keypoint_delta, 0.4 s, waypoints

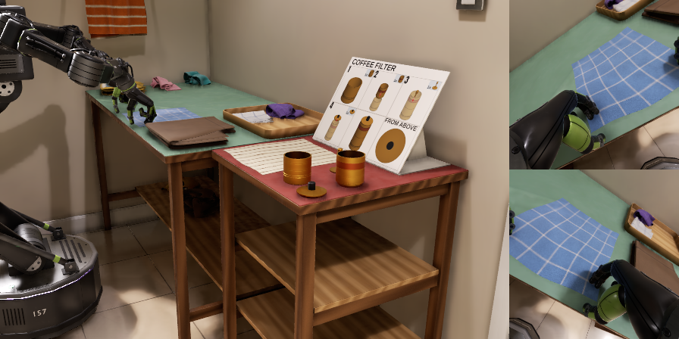R -433 445 1924, -19 98 7, 88 14 46, 38, tips 15 20 124, 24 74 125, 6 71 124, -10 40 66, -22 39 60. L -537 446 2127, -5 98 -18, -88 -13 -46, 36, tips 15 -20 124, 24 -73 125, 6 -70 124, -10 -40 66, -21 -39 59. Base. Camera 1243, 0 31 95, 100 1 0

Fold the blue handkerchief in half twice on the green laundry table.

R499499499496500499504501503t500500500i500500500m500505503r501500500l501500500 L499500500495498497503500502t500500500m501492502r500500500l500500500
